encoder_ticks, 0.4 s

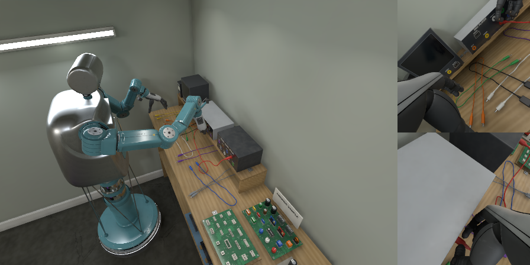R joints 79 5 -61 58 52 -98 140, 617 -44 948, 17 56 -81, -1 -82 -57, 9, tips 17 29 106, 18 60 109, 6 45 64. L joints 28 29 -10 141 27 -115 32, 415 240 986, 0 0 -100, -100 0 0, 96, tips 15 12 123, 21 -106 124, 4 -106 125. Torso joints 306. Base. Camera 219 -1002 1743, 29 73 -62, 92 -40 -4
2946,2107,1351,2706,2644,934,3636,9,17,29,106,18,60,109,6,45,64,2366,2383,1929,3656,2356,736,2415,96,15,12,123,21,-106,124,4,-106,125,306,0,0,2048

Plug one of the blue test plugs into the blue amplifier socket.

2952,2210,1299,2893,2705,891,3614,11,17,29,106,17,66,108,6,44,74,2366,2382,1928,3657,2356,735,2416,96,15,12,123,21,-106,124,4,-106,125,306,0,0,2048
